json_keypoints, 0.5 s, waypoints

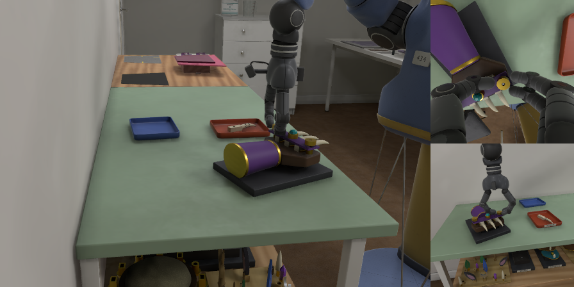R 720 -22 902, -1 -3 -100, -53 -85 3, 27, tips 0 -25 159, 15 24 160, -15 24 160. Camera 1366 750 1225, -49 -80 -34, -86 51 3
{"arm": {"points": [722.0, -19.1, 1021.8, 732.5, -2.4, 901.1, 707.9, -42.0, 902.5], "thumb": [0.0, -25.3, 159.0], "index": [15.2, 24.0, 160.2], "middle": [-15.2, 23.7, 160.0]}}

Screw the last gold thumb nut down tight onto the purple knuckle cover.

{"arm": {"points": [721.1, -19.0, 1020.9, 729.1, -6.7, 900.4, 709.8, -37.6, 901.4], "thumb": [0.0, -20.1, 158.8], "index": [15.2, 19.0, 160.2], "middle": [-15.2, 18.7, 160.0]}}
